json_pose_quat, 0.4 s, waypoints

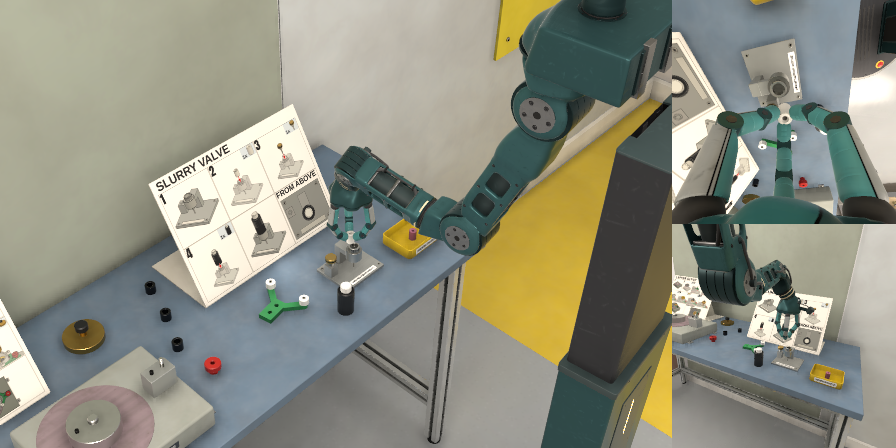R 511 -35 133, 0 1 -100, -69 73 1, 13, tips 0 -14 152, 14 8 152, -12 7 152. Base. Camera -454 1200 1497, 48 -59 -65, -78 -63 0
{"arm": {"position": [0.511, -0.035, 0.133], "rotation": [0.003, -0.370, 0.929, 0.004], "gripper": 0.013, "thumb": [0.000, -0.014, 0.152], "index": [0.014, 0.008, 0.152], "middle": [-0.012, 0.007, 0.152]}, "base": [0.000, 0.000, 0.000]}

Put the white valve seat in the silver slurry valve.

{"arm": {"position": [0.516, -0.055, 0.119], "rotation": [0.003, -0.362, 0.932, 0.000], "gripper": 0.000, "thumb": [0.000, -0.004, 0.147], "index": [0.001, 0.001, 0.145], "middle": [0.002, -0.001, 0.144]}}
